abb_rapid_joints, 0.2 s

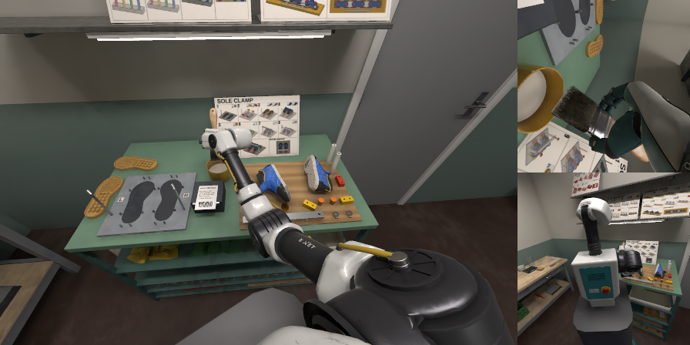R joints 41 1 75 21 -54 -87, 728 -213 179, 75 -34 -57, 42 91 1, 45, tips 15 16 124, 24 76 125, 7 76 126, -10 43 56, -22 41 51. Torso joints 415. Base. Head -30 45. Camera 67 -42 670, 61 -35 -71, -50 -87 0
MoveAbsJ [40.6,0.6,74.5,20.6,-54.3,-87.5], vmax, fine, tool0;
g_MoveTo 44.9;
Set_thumb [15.0,16.0,124.3];
Set_index [23.7,75.8,125.2];
Set_middle [7.1,76.1,125.6];
Set_ring [-10.1,43.1,55.8];
Set_little [-22.0,41.5,50.8];
Set_torso [414.7];
Set_base [0.0,0.0,0.0];
Set_head [-30.0,44.9];

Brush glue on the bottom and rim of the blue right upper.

MoveAbsJ [40.8,0.1,73.9,20.0,-53.5,-87.9], vmax, fine, tool0;
g_MoveTo 29.9;
Set_thumb [17.0,47.0,116.3];
Set_index [21.7,60.0,121.3];
Set_middle [6.0,60.5,120.8];
Set_ring [-10.2,43.3,55.7];
Set_little [-21.7,41.5,50.7];
Set_base [-0.1,-0.1,0.0];
Set_head [-29.9,44.9];
